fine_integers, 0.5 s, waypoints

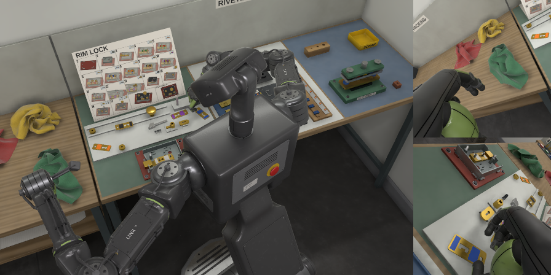R 511 -207 859, -1 0 -100, -8 100 0, 26, tips 16 18 106, 16 75 107, 6 44 74, -10 40 66, -21 39 60. L 302 487 1100, 0 -2 -100, -100 1 0, 79, tips 15 0 124, 24 -94 126, 7 -94 125, -10 -40 66, -21 -39 60. Base. Camera -542 517 2169, 53 -38 -76, -60 -80 -2
51141,-20736,85875,1184,-31330,-33,2622,1594,1830,10643,1637,7542,10735,610,4362,7403,-979,4028,6596,-2133,3896,5957,30213,48718,110030,22091,-22215,227,7930,1478,33,12406,2364,-9431,12554,657,-9362,12527,-970,-4038,6616,-2114,-3888,5975,0,0,0

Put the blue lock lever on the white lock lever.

50863,-20805,82310,1062,-31421,102,2609,1602,1809,10641,1638,7556,10740,612,4363,7414,-983,4031,6602,-2147,3867,5898,30239,48547,110046,22131,-22222,132,7956,1476,70,12392,2368,-9413,12557,661,-9349,12529,-973,-4045,6618,-2090,-3880,5976,-15,14,1
